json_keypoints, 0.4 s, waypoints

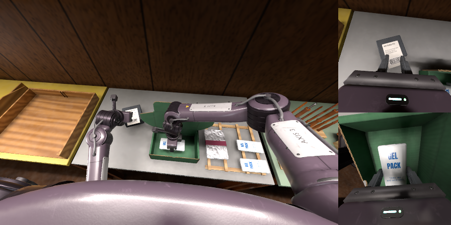R 395 12 60, 0 -1 -100, 100 -1 0, 66. L 503 272 166, 64 0 -77, 0 -100 0, 32. Base. Camera 127 7 759, 57 5 -82, 9 -100 0
{"right": {"points": [395.2, 13.0, 180.2, 352.2, 12.7, 60.2, 437.8, 11.8, 60.1]}, "left": {"points": [426.0, 271.7, 258.5, 503.0, 246.4, 166.3, 502.8, 298.0, 166.5]}, "base": [0.0, 0.0, 0.000]}

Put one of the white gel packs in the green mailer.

{"right": {"points": [395.0, 17.5, 142.5, 353.9, 17.2, 22.3, 436.9, 16.2, 22.6]}, "left": {"points": [425.9, 271.9, 258.5, 502.9, 246.7, 166.3, 502.7, 298.3, 166.5]}}
